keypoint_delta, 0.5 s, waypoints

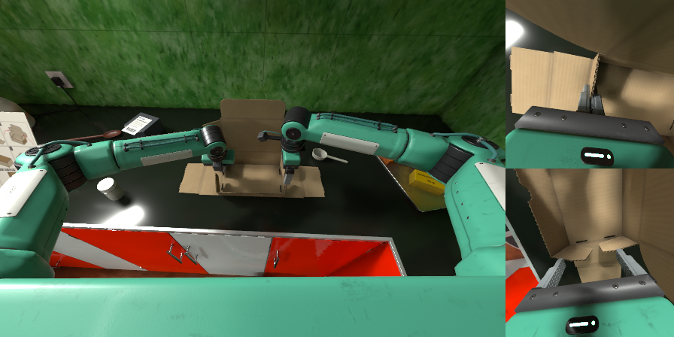R 118 542 423, 0 100 5, 2 -5 100, 100. L -121 612 474, 0 98 22, 100 0 -2, 3. Base. Head 0 52. Camera 653, 0 79 61, 100 0 0

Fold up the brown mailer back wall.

R505510498498501501502499501 L501504501495500498504500498 B500500500
